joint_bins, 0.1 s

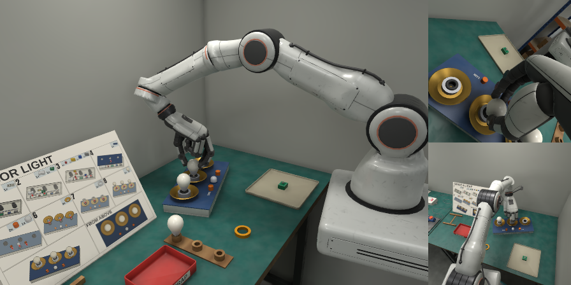R joints 6 60 56 -56 121 116, 651 -132 105, 0 1 -100, -95 -32 -1, 34, tips 21 37 176, 34 90 178, 9 93 178, -14 61 79, -32 59 72. Torso joints 576. Base. Camera 151 775 594, 39 -84 -37, -91 -41 -1

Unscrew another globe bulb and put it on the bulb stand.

123 116 150 125 99 119 35 128 128 128 128 128 128 128 128 128 128 128 128 128 128 128 128 128 128 128
